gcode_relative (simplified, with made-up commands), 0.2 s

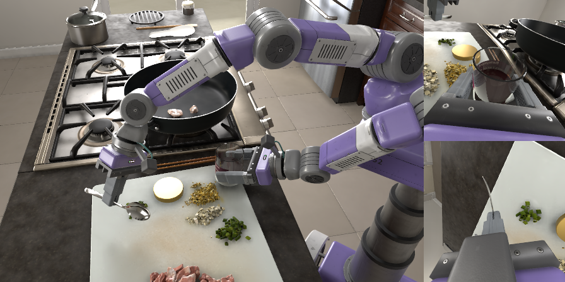R 594 -569 84, 50 -8 -86, -86 4 -50, 1. L 331 -431 53, 27 -92 -29, -96 -29 0, 75. Camera 894 -72 691, -62 -45 -64, -58 82 -1

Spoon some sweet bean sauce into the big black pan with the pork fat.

T1 G91 G1 X-1.3 Y0.9 Z6.6 A0.0 B0.0 C0.0 S0.0
T2 G91 G1 X0.0 Y0.0 Z0.0 A0.0 B0.0 C0.0 S65.0
